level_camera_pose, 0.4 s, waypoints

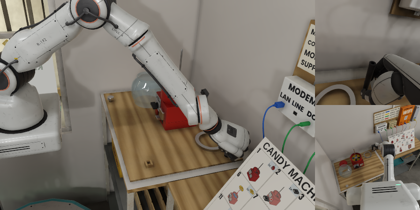R 299 656 809, 9 91 41, 98 0 -22, 1, tips 22 54 175, 24 87 176, 7 64 88, -15 61 80, -32 59 72. Base. Camera 701, 3 51 86, 100 -5 0
R575664452509591541598500478001t500500500i500500500m500500500r500500500l500500500 B500500500

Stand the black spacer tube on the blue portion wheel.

R574653453508591541598500480000t500511497i500494499m500500501l501500500
